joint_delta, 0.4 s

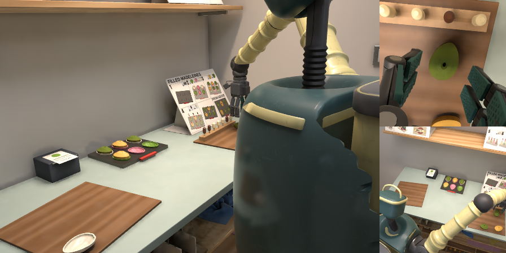R joints 143 25 -11 84 -16 -54 -20, 778 -563 97, 0 0 -100, 8 -100 0, 66. Torso joints 530. Base. Camera -312 592 514, 76 -59 -29, -62 -78 -5

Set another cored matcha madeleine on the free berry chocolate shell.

R498501498500498504499500 B500500500
